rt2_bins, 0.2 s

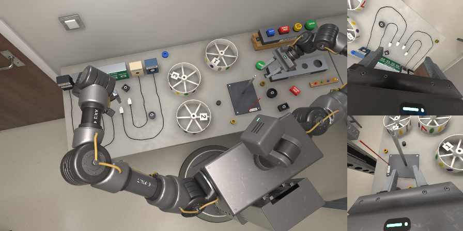R 355 -369 180, 6 70 -71, 100 -8 0, 41. L 521 365 345, 0 0 -100, 0 100 0, 110. Base. Camera 120 289 1269, 24 -14 -96, -51 -86 0

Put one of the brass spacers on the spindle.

0 126 115 95 129 128 124 161 128 128 128 128 128 128 0 128 128 128
